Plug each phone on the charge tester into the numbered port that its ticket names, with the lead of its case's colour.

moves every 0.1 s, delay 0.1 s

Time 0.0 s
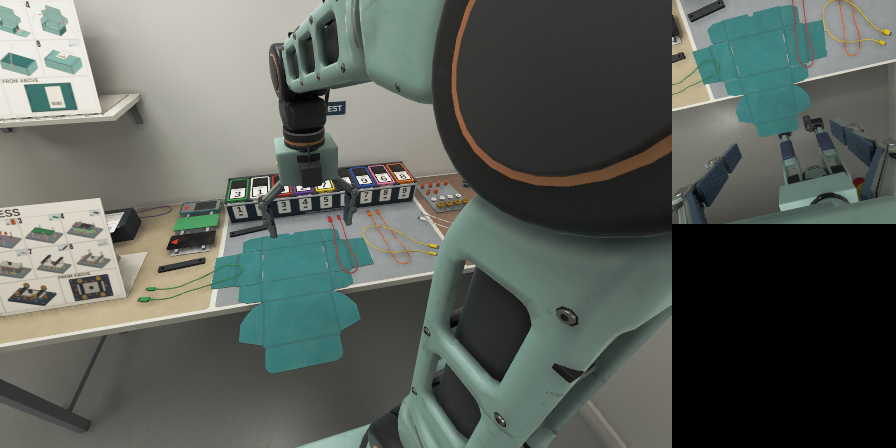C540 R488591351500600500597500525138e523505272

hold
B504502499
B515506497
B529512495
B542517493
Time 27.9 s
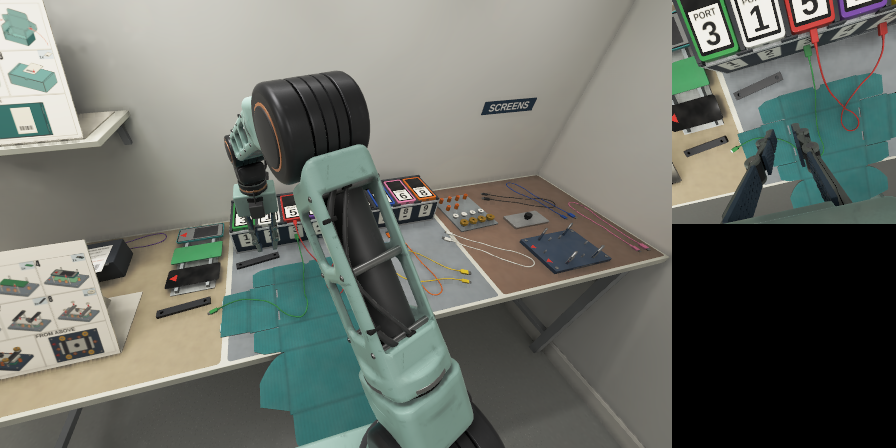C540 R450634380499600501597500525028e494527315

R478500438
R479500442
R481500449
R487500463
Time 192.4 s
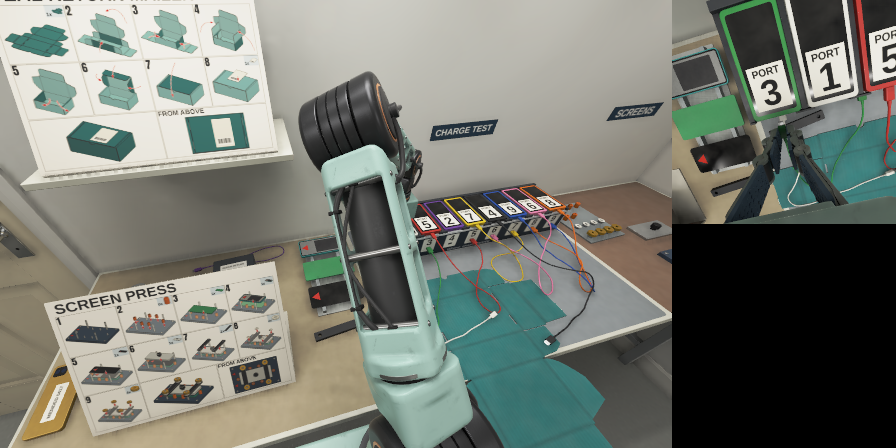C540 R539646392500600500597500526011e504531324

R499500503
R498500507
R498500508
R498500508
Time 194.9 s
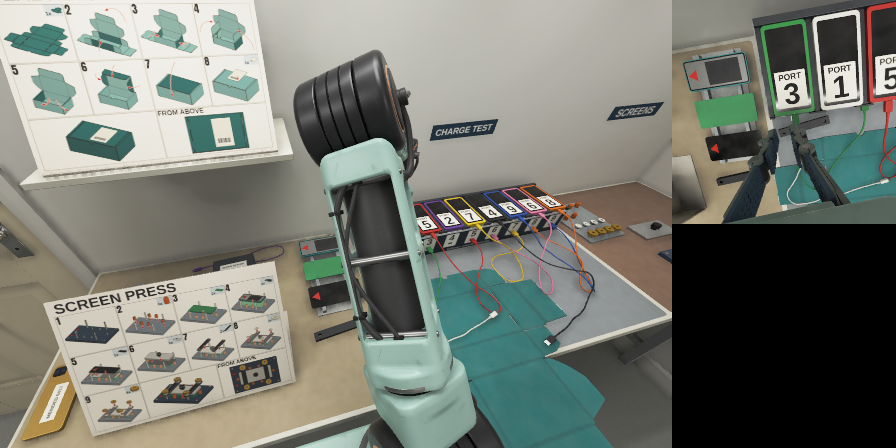C540 R531638392496600507592500540021e504525318

R452512491517473511500e522480478
R451513494516473513500e524489492
R449515498514474514500
R448517505512477514500
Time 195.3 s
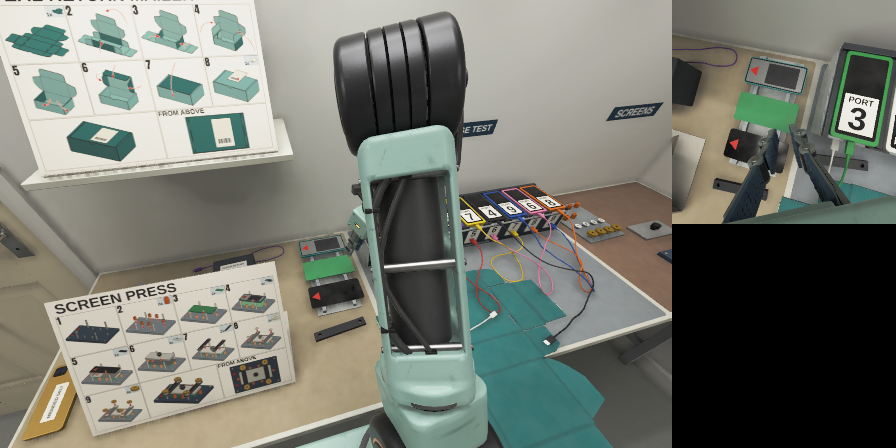C540 R510644388473593525569500573021e512518309

R448519509509479514500
R447521513508480514500
R447521515507481515500e506531539
R447521516506483514500
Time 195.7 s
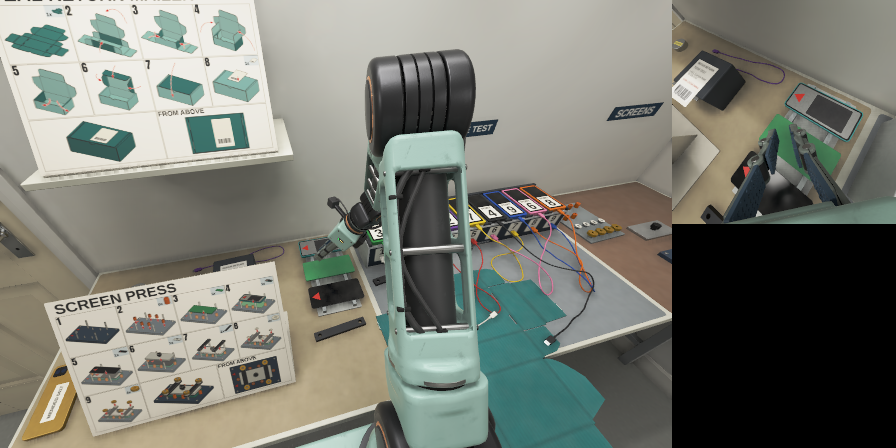C540 R487652392448582524542500591021e519524319

R448521517504485513500
R449519518502488508500
R450518518501491504500
R452515515501494501500
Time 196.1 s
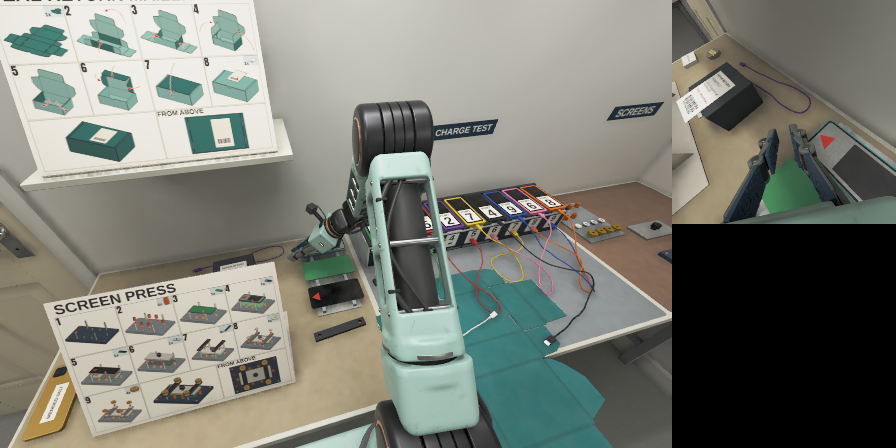C540 R464661399433572515522501598021e517539334

R459513513501497500500
R469508510
R480504506500500501500
R491501503
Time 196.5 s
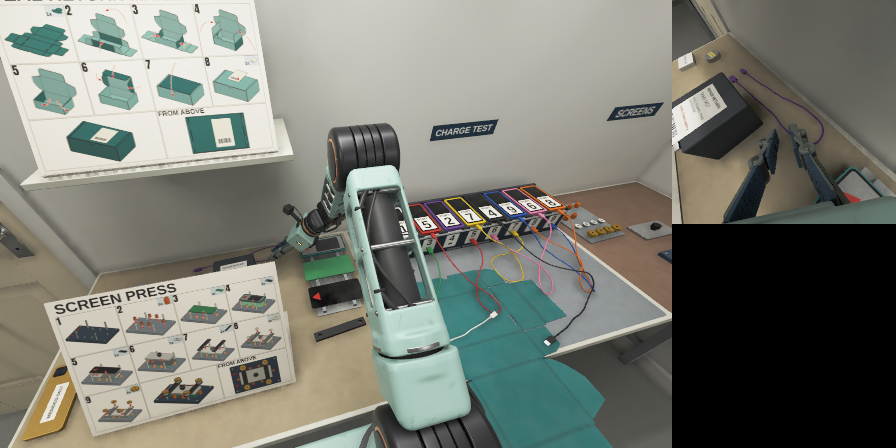C540 R448665404432572512517500598021e509548339

R498501501
hold
hold
R499501501
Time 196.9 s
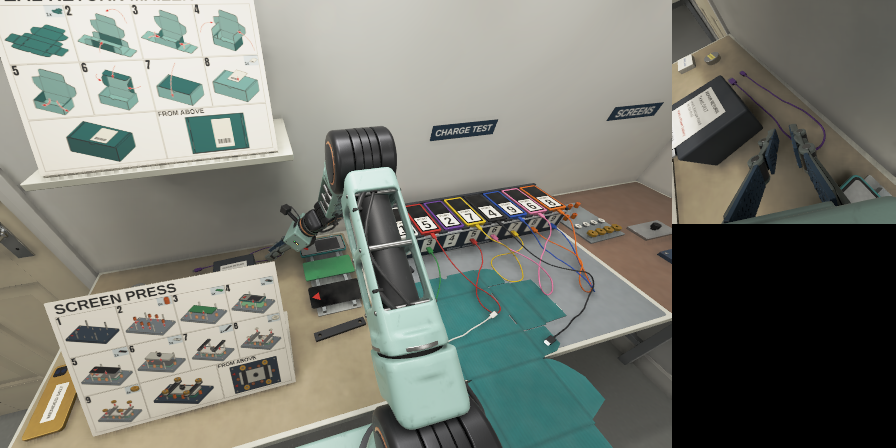C540 R447666404431572512517500598021e508549340

R497502502
R496503502
R496504501
R496504501
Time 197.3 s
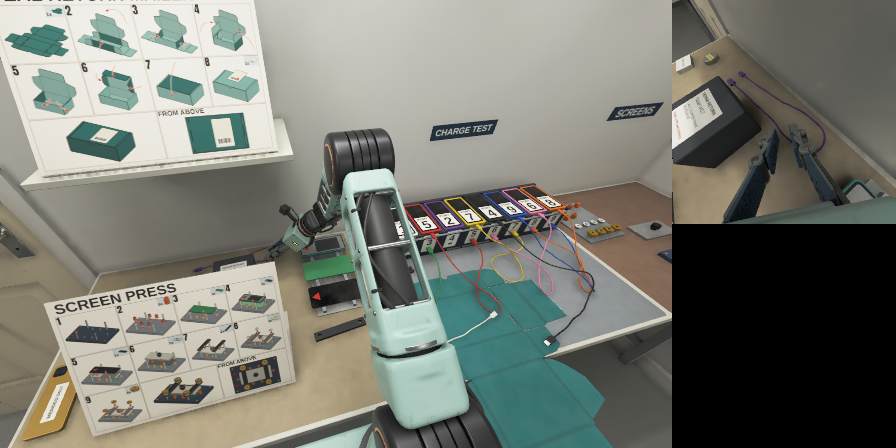C540 R446667405431572512517500598021e508550340

R497504501
R498505501
R500505501
R500505500
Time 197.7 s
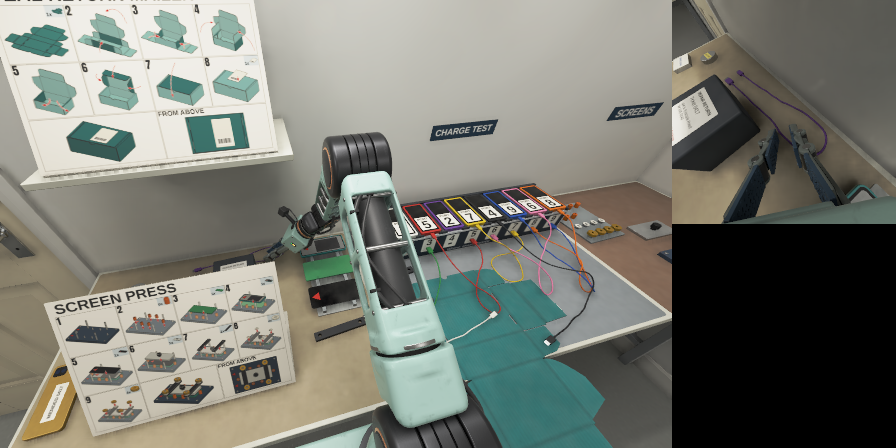C540 R445669405431572512517500598021e507552341

R500506500
R500506500
R501506500
R500500500
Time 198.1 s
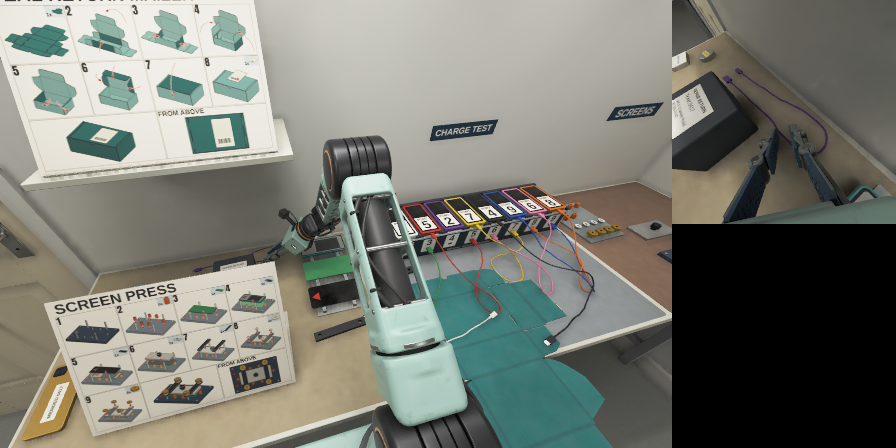C540 R444671405431571512517500598021e507553342

hold
hold
hold
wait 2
R501501499500500500479
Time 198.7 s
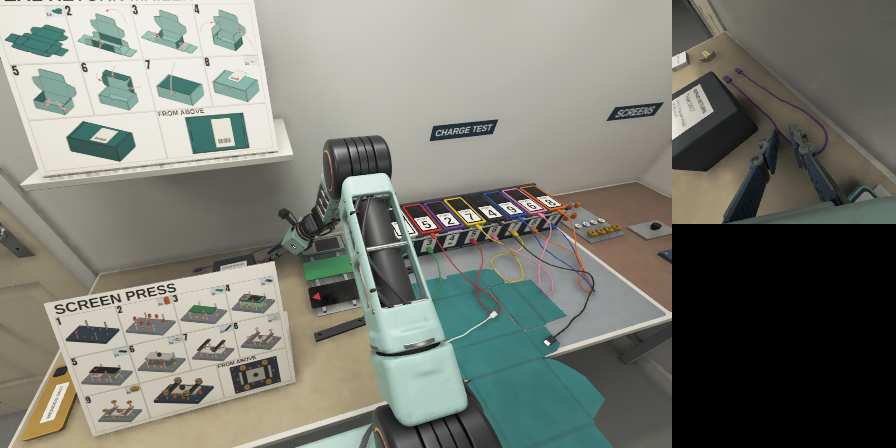C540 R444670405431572512517500598021e507553342

R501502499500500499500
hold
hold
hold
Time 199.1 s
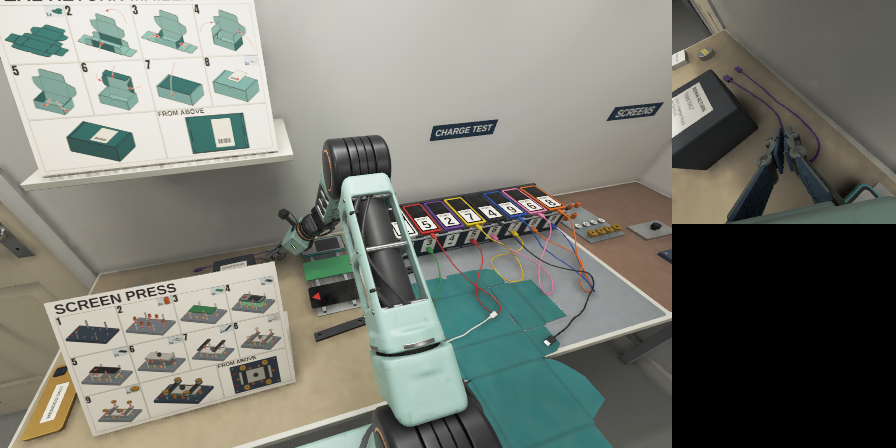C540 R445671405432572512517500598002e507553342

hold
hold
Re495501499
Re485501497
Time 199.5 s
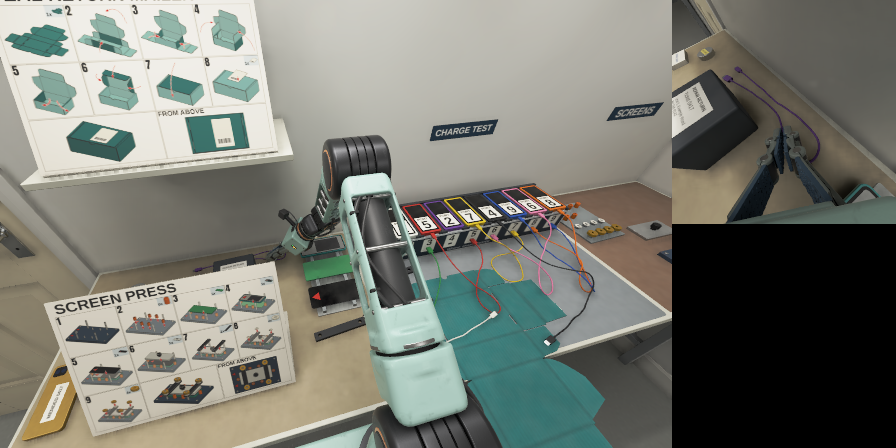C540 R445671405432572512517500598002e507553342

R500501500e477502495
Re474503493
Re474505493
R500501501e474506493
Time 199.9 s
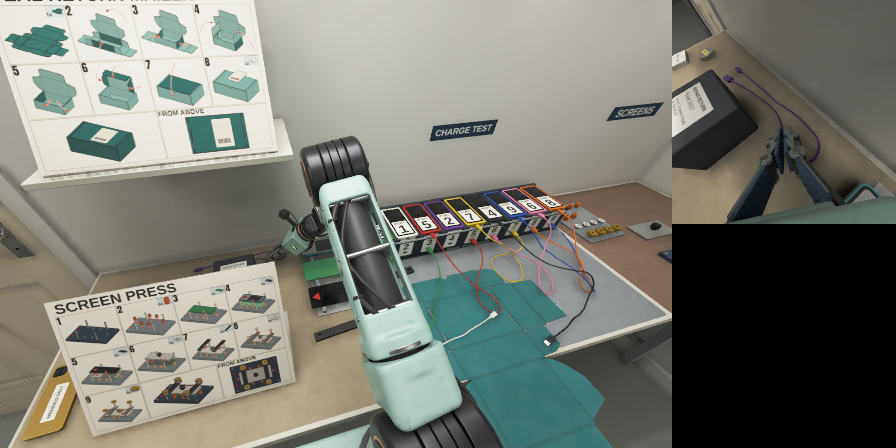C540 R445671405431572512517500599002e499553340

R503499500e483502494
R507495498e498495497
R514489495
R520483492
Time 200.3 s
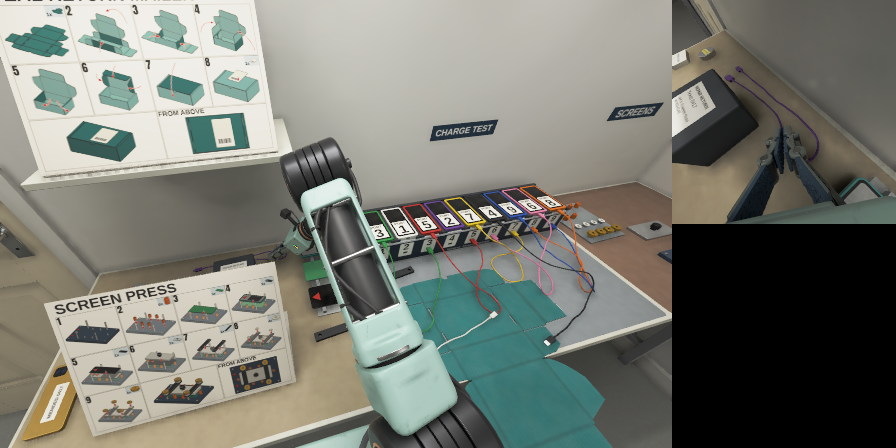C540 R446670404432572512517500598002e493554337

R524482484
R525485474500501499500
R525487467499502498500
R524488463499501497500
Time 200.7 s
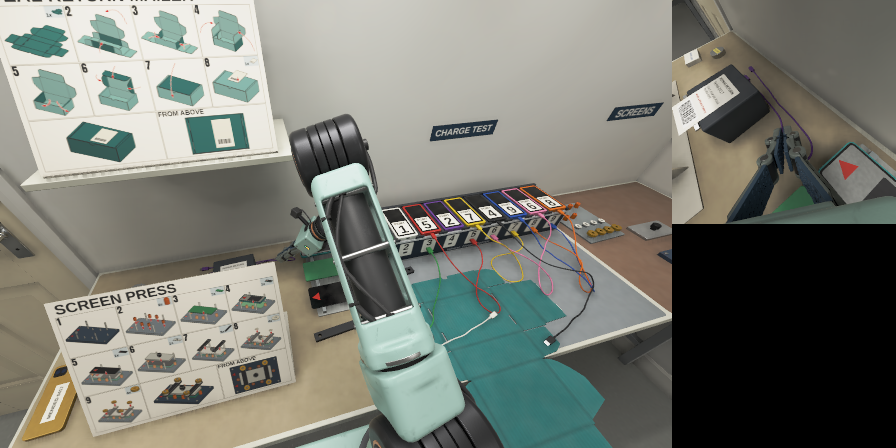C540 R457663396433573514519499598002e498544333

R524489462499501497500e506474479
R522488462498501497500e505475477
R520486462498500497500e507475475
R519484462499500496500
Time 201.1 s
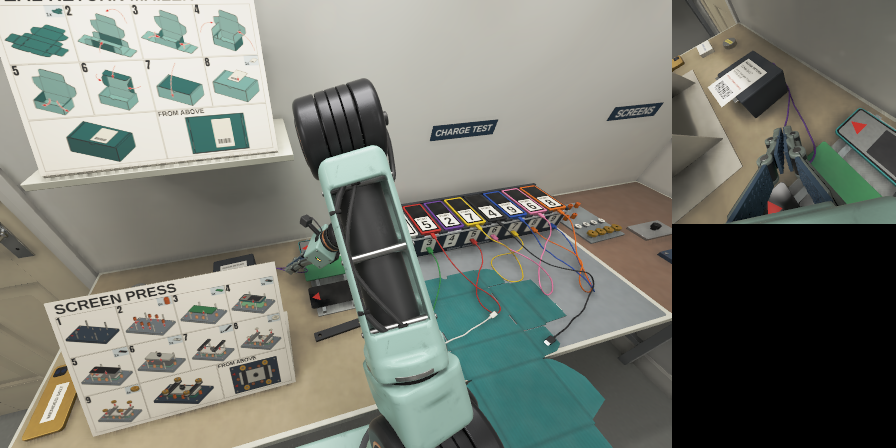C540 R468657379436575515522499598002e501532324

R519482463499500496500
R518479463498499496500
R516476465498499496500
R514470468498500495500
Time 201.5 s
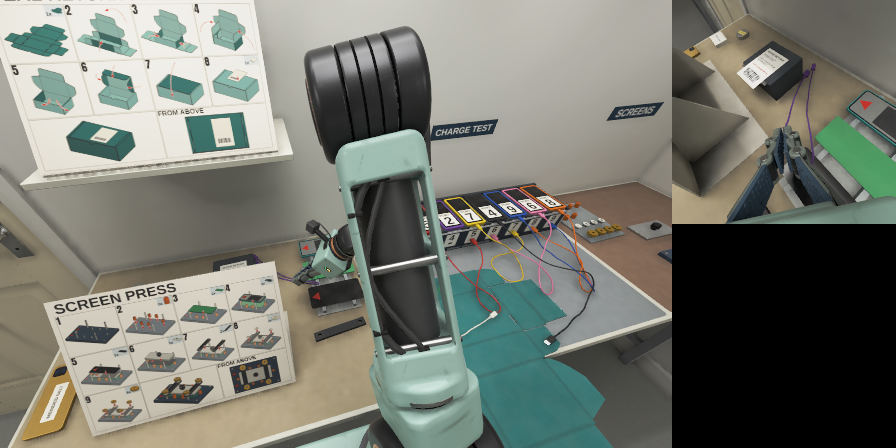C540 R476648363440579514522499598002e506520310

R512464473498502495500
R509458478498502496500
R507455485499502496500
R504452491499503496500
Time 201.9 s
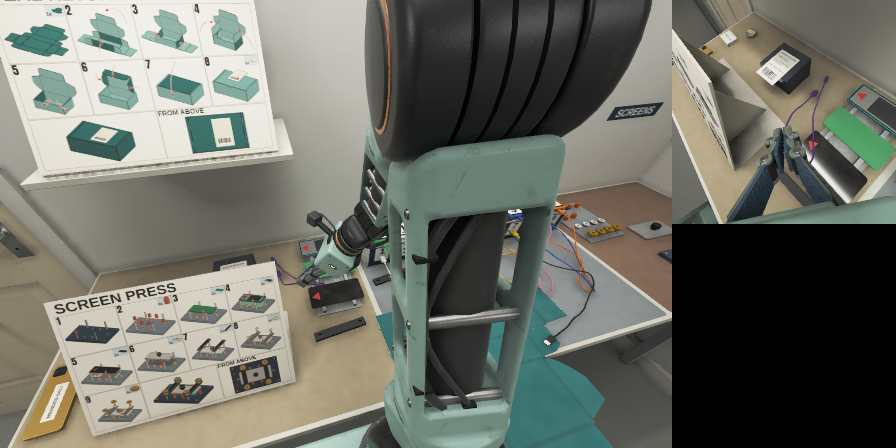C540 R481632352446583514525499597002e516508288

R502449494498504496500
R501448497498505496500
R501449499499506496500
R500450501499507497500
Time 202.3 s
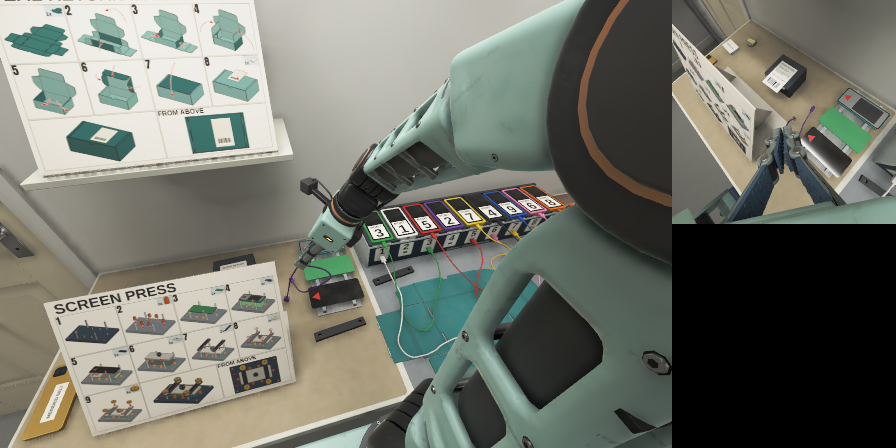C540 R482610349452586516531499595002e530504266

R499449502498508497500e517502478
R499450503498510497500
R501452503498511497500
R504453503499511497500
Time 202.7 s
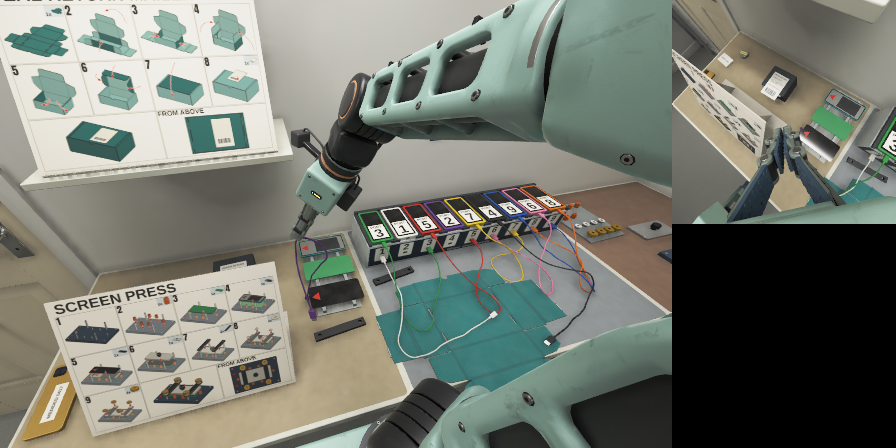C540 R482588350459589520544500590002e538505255

R508456501498511497500
R512459500498512497500
R514461499498512498500
R515464499498512498500
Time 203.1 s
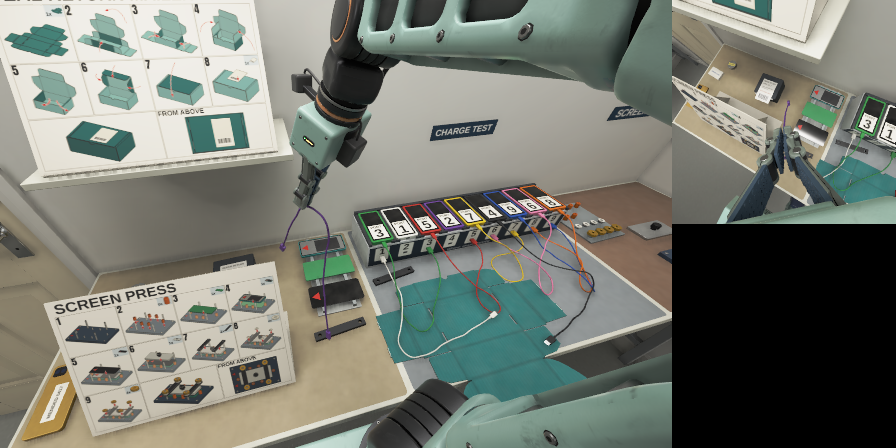C540 R487569350468591525559499581002e539506250

R512472499498510498500
R508481499498507498500
R504490499
R502496500
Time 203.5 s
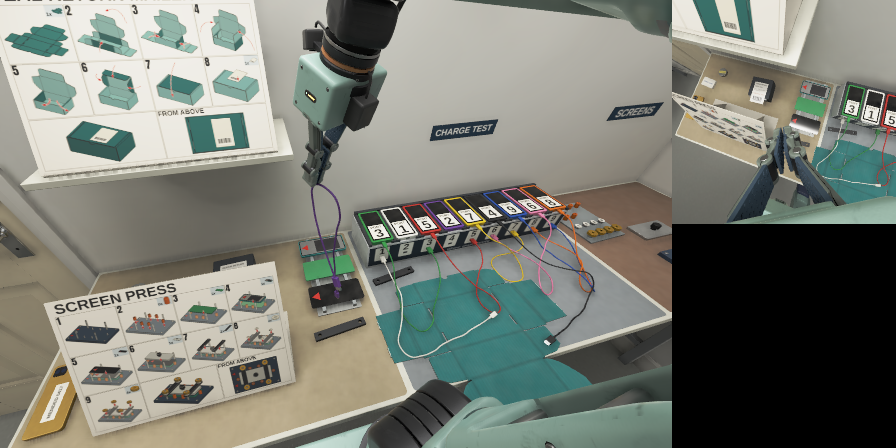C540 R491558349473593526569500572002e538506249

R501500501500500500500
hold
hold
hold
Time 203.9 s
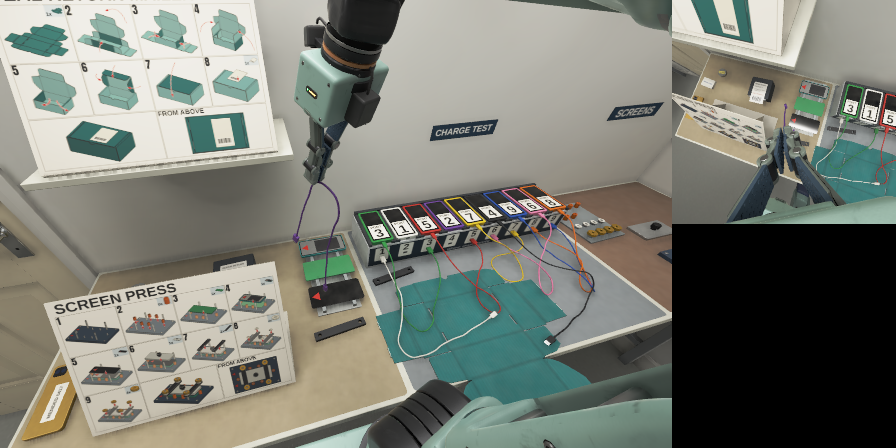C540 R492558349474593526569500572002e538506249

hold
hold
hold
hold
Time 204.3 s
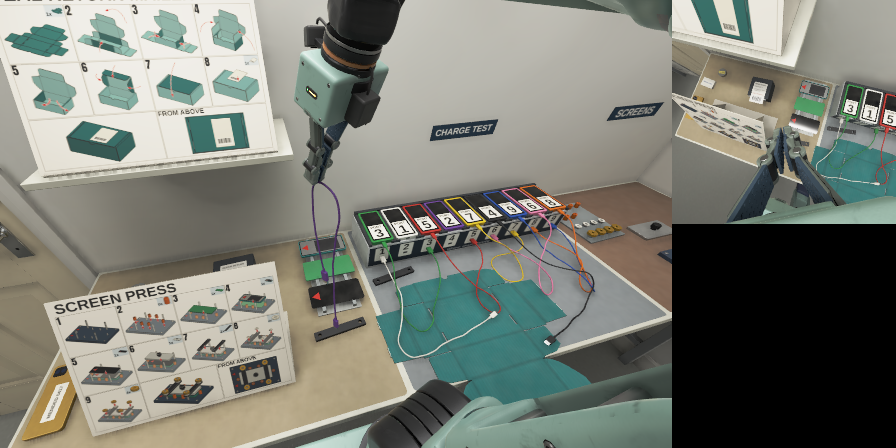C540 R492558349474593526569500572002e538506249

hold
hold
hold
hold
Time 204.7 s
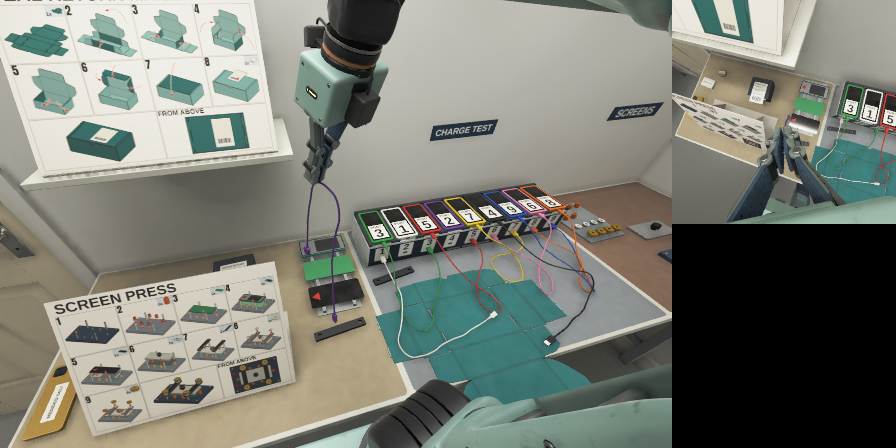C540 R492558349474593526569500572002e538506249

hold
hold
hold
hold
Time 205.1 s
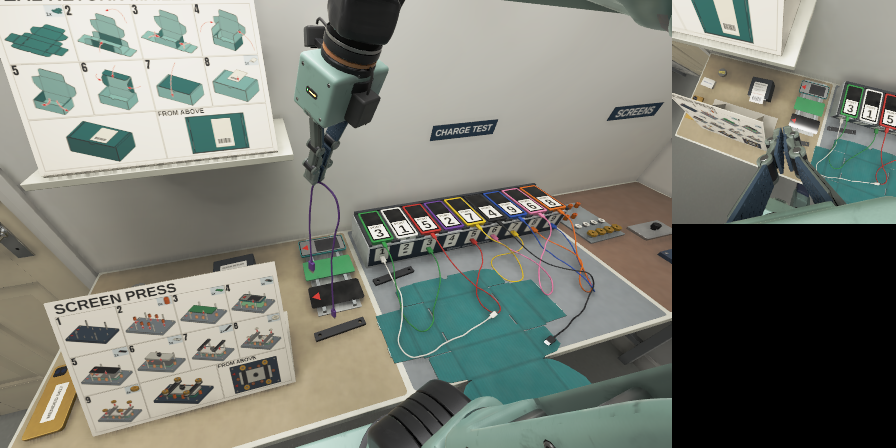C540 R492558349474593526569500572002e538506249

hold
hold
hold
hold
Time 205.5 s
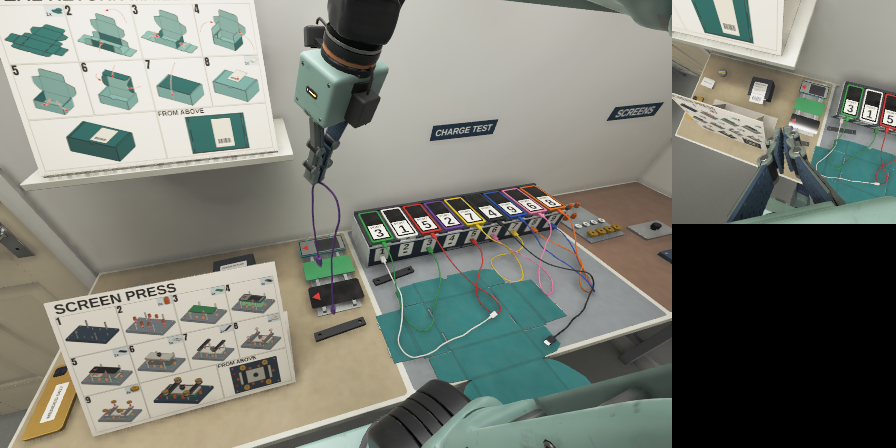C540 R492558349474593526569500572002e538506249

hold
hold
hold
hold
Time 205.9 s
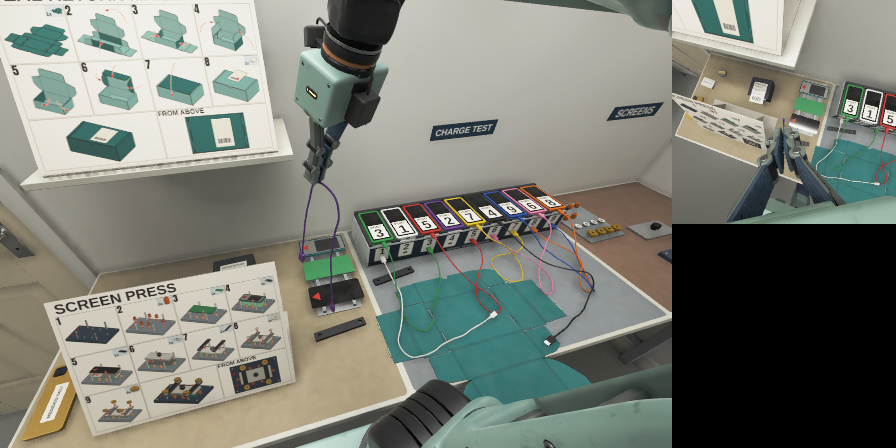C540 R492558349474593526569500572002e538506249

hold
hold
hold
hold
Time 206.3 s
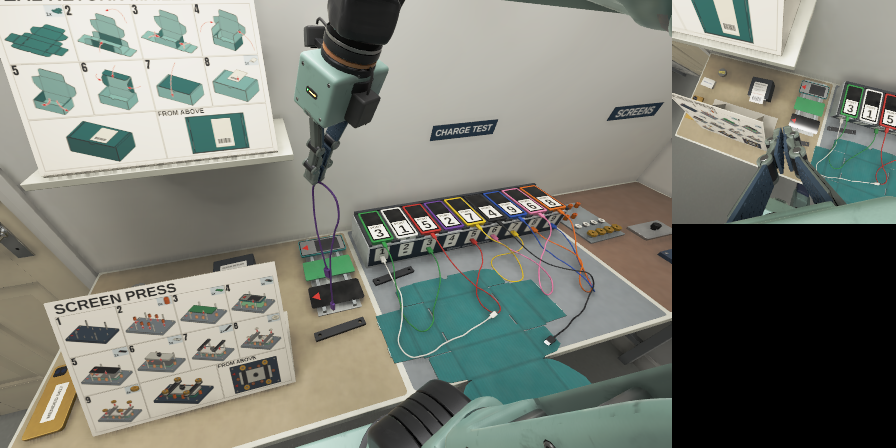C540 R492558349474593526569500572002e538506249

hold
hold
hold
hold
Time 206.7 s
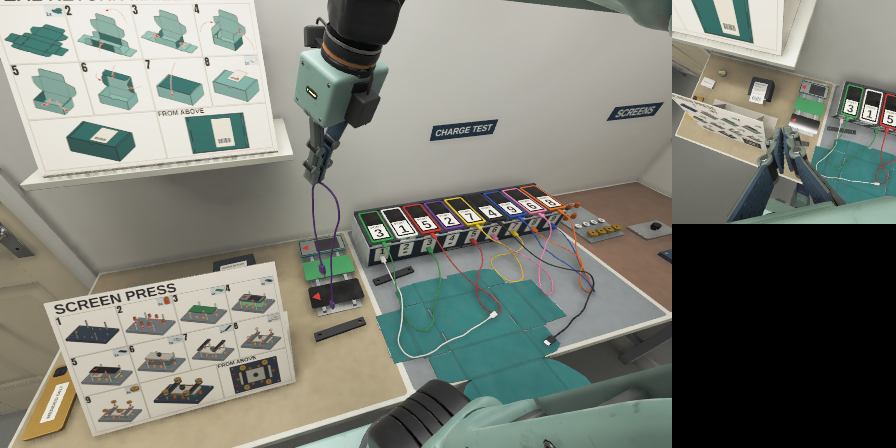C540 R492558349474593526569500572002e538506249

hold
hold
hold
hold
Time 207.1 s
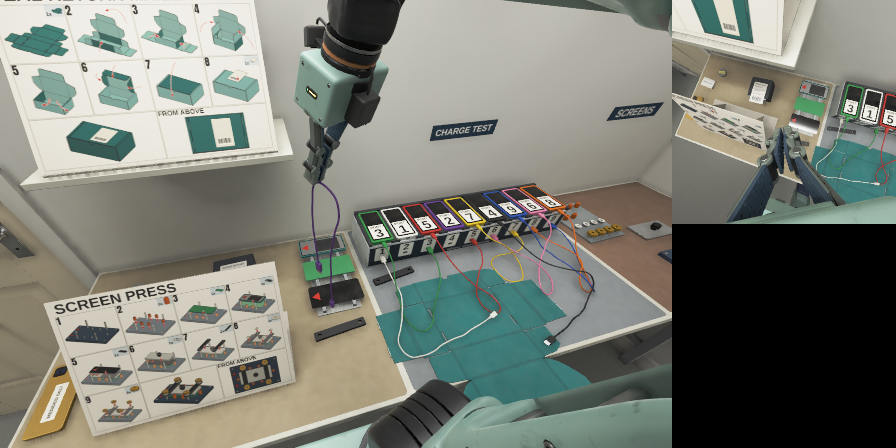C540 R492558349474593526569500572002e538506249

hold
hold
hold
hold
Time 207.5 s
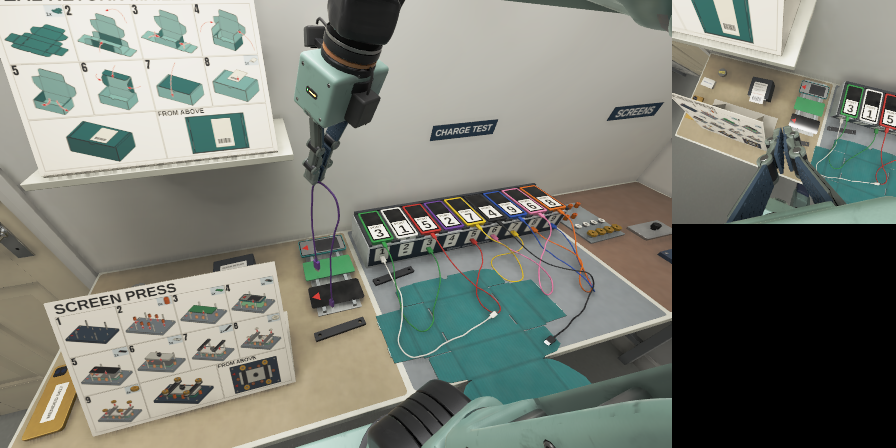C540 R492558349474593526569500572002e538506249

hold
hold
hold
hold
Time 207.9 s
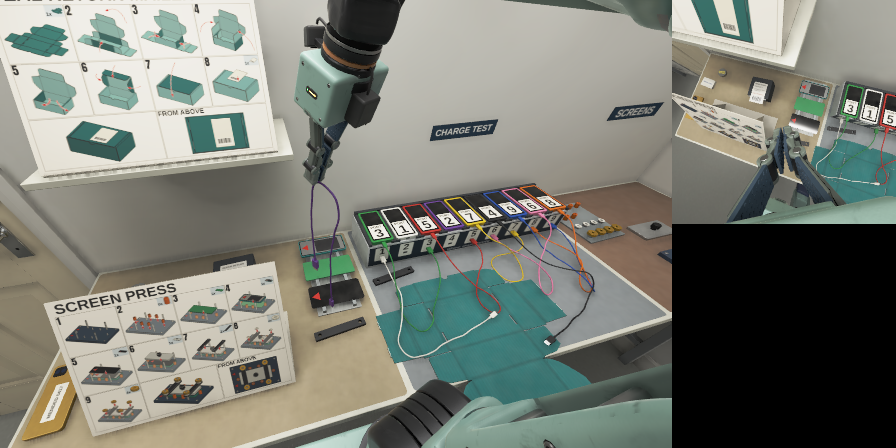C540 R492558349474593526569500572002e538506249

hold
hold
hold
hold
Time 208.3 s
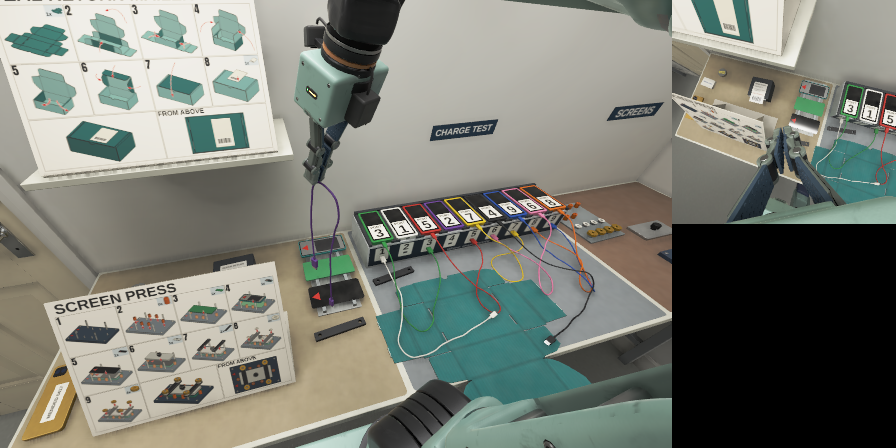C540 R492558349474593526569500572002e538506249

hold
hold
R503500500498500498500
R508500500496500497500
R515500500496500496500
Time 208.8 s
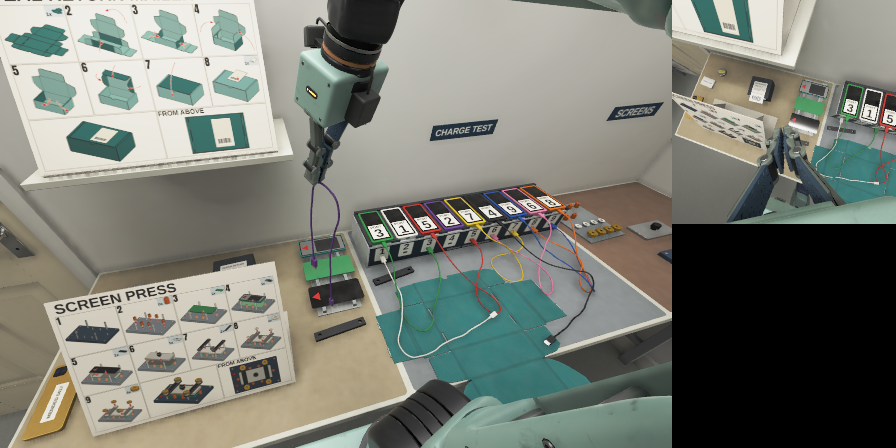C540 R492558349475593525569500572002e538506250

R523501499496500495500
R532502498495499495500e502499505
R539503498495499495500
R548504498496499495500
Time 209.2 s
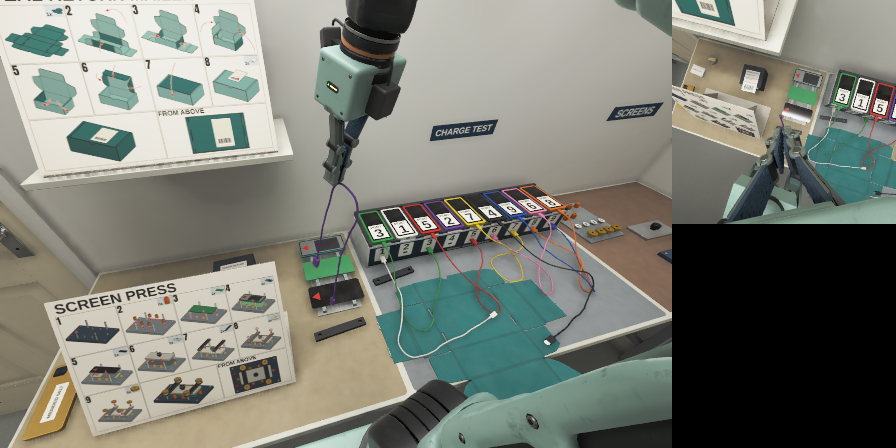C540 R502558349481596518569500573002e537506252

R556505497496499495500
R565505497496499495500
R573505497495499495500
R579506496496499495500e501499511
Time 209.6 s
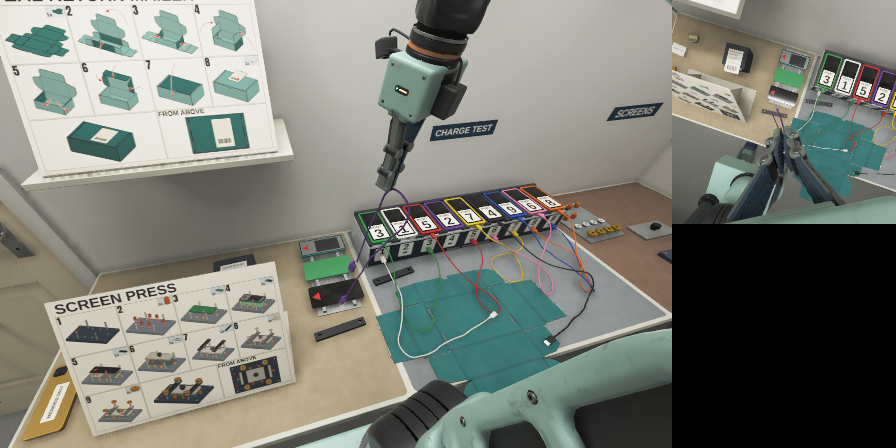C540 R526561348487598512567500574002e537506253

R582507495496499494500e500499516
R582508495496499494500
R576509496496499494500
R569511496496499494500
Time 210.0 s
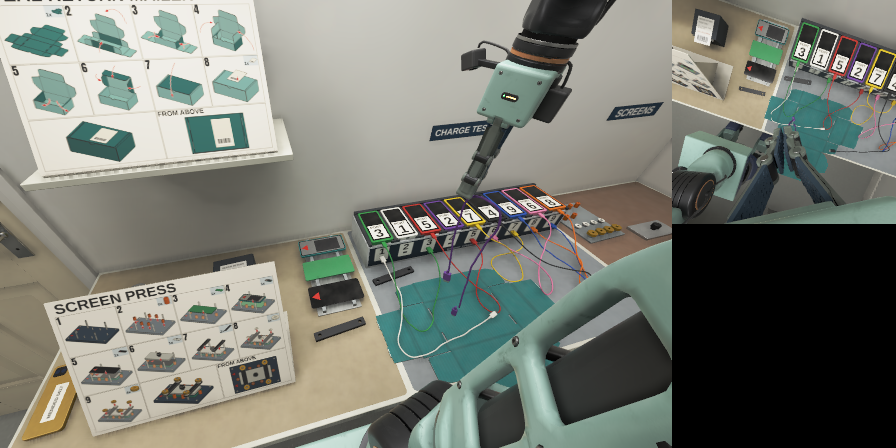C540 R561563346492600506566501575002e535505260

R562513496496499494500
R554514497498499495500
R546515498499499497500
R536516498
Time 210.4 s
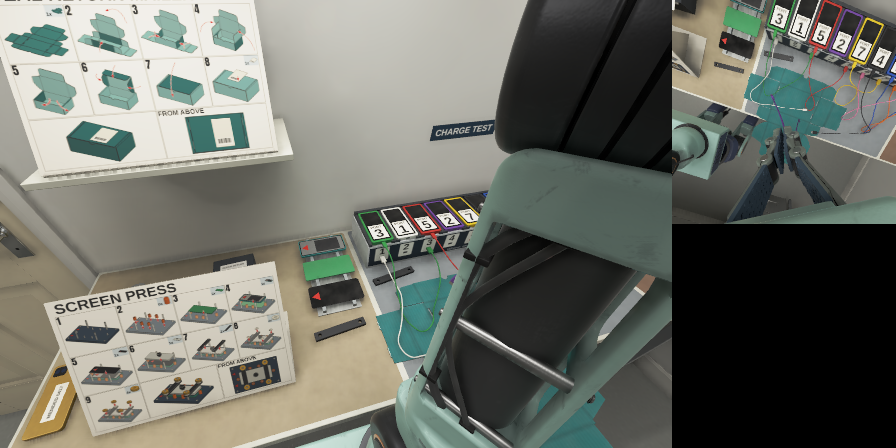C540 R588569344499600500565501576002e529506279

R529519499
R519519499
R512519499
R504516501500498499500
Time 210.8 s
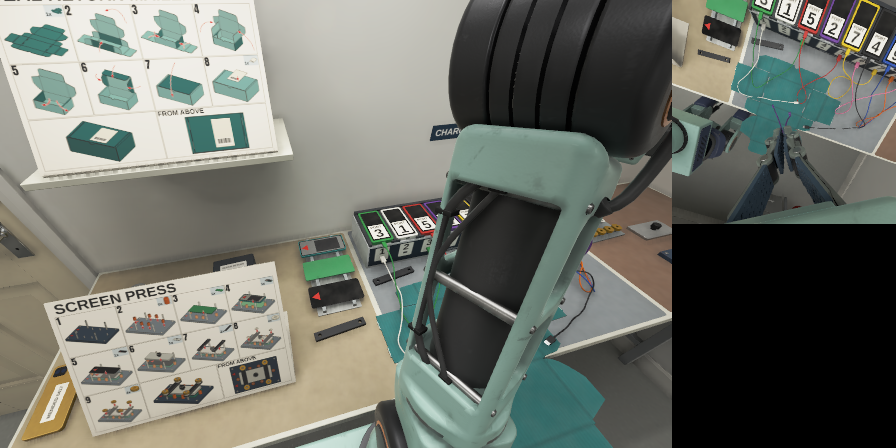C540 R601576343500600500564501577002e531508291

R498513503500496500500
R493512505500493500500
R490514507500490500500
R487516509501485500500
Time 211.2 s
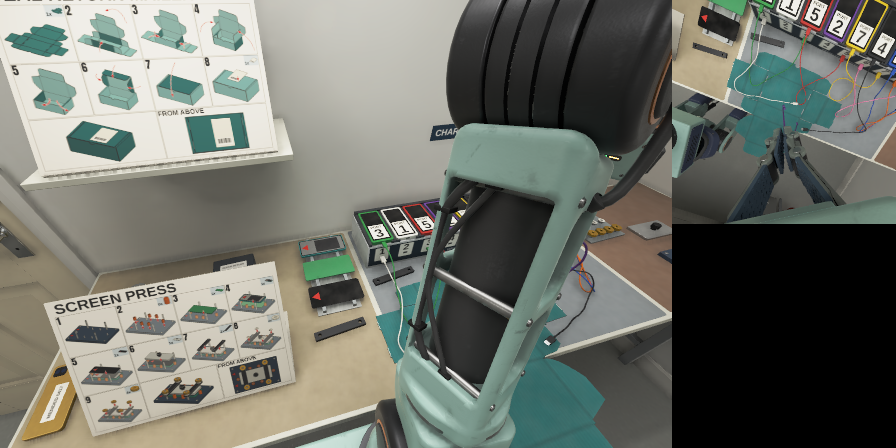C540 R601583344500600500560500580002e531509292

R483517512501482500500
R480518514500479500500
R478518516500476500500
R479517515500477500500e494500502
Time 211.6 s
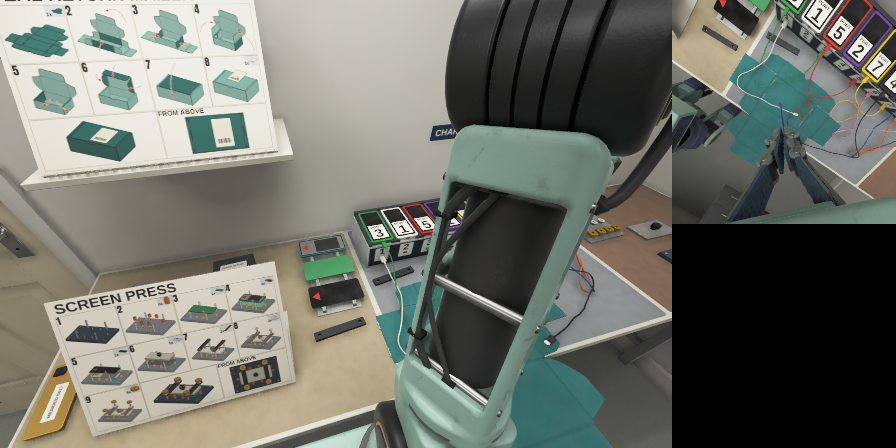C540 R594590349500600500537500593002e530508291

R481516513500479500500
R485513511500483500500
R489510508501487500500
R492508505501492500500
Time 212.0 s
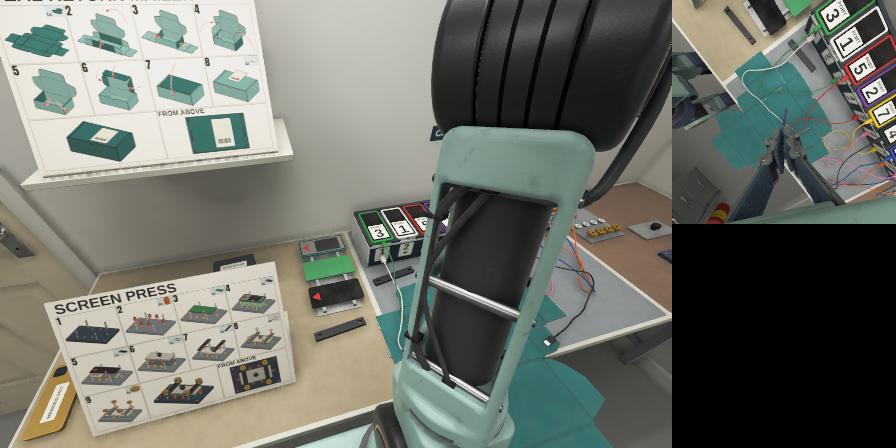C540 R586597354500600499508501600002e528509292

R495506503500495500500
R498504502
hold
hold
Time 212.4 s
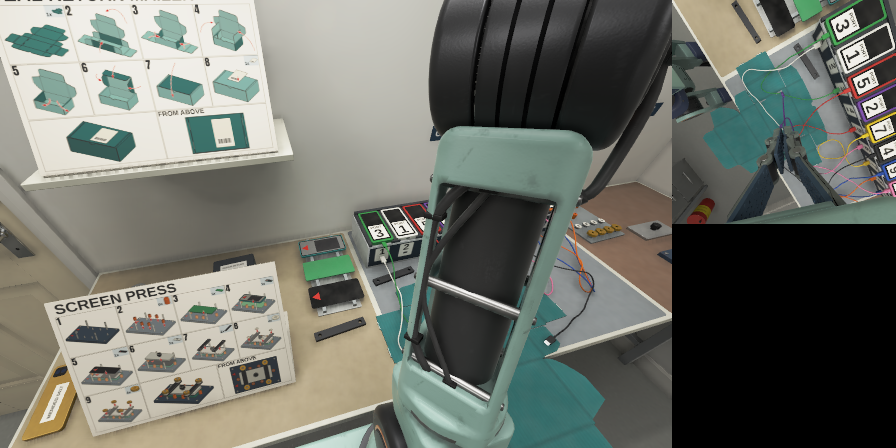C540 R583600357500600500496500600002e527509292

hold
hold
hold
hold
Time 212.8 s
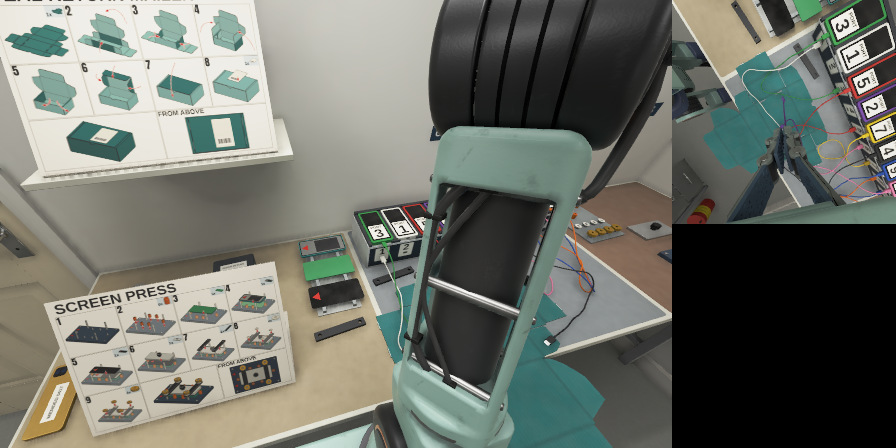C540 R583600357500600500497500600002e527509292

hold
hold
hold
hold
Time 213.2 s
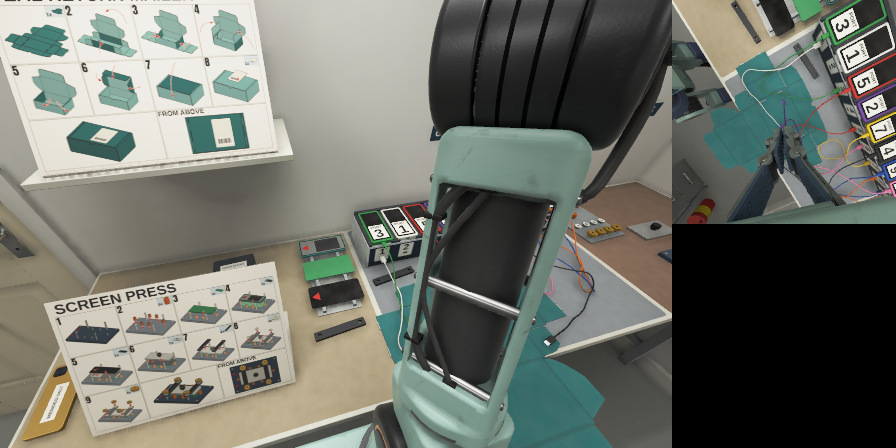C540 R583600357500600500497500600002e527509292

hold
hold
hold
hold
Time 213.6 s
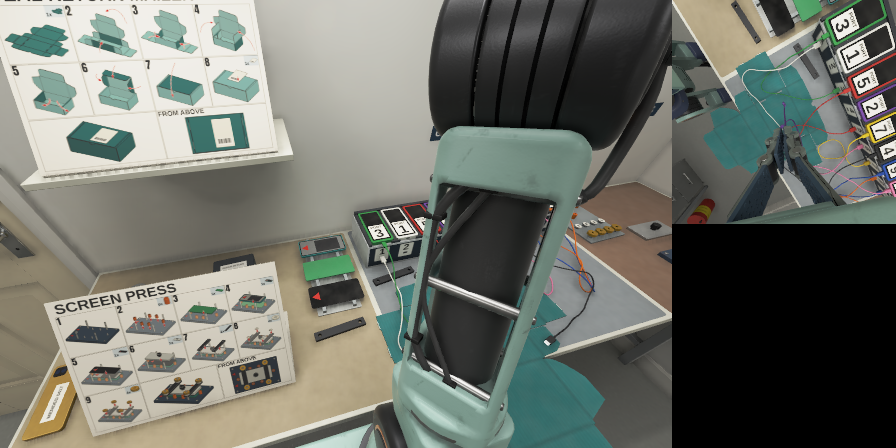C540 R583600357500600500497500600002e527509292

hold
hold
hold
hold
